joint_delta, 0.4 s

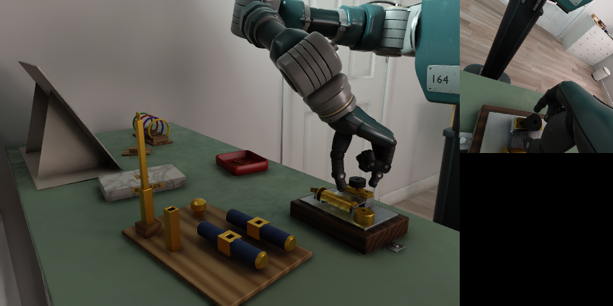R joints 99 26 -110 98 -46 75 82, 400 7 914, 0 0 -100, -91 41 0, 28, tips 12 16 124, 15 74 125, 6 43 74, -10 41 63, -22 40 58. Torso joints 658. Base. Camera 904 354 1143, -55 -79 -29, -82 58 -2

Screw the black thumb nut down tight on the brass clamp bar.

R491363513450395736134496t502504500i500500500m500500500r500499502l500500500 T503 B500500500
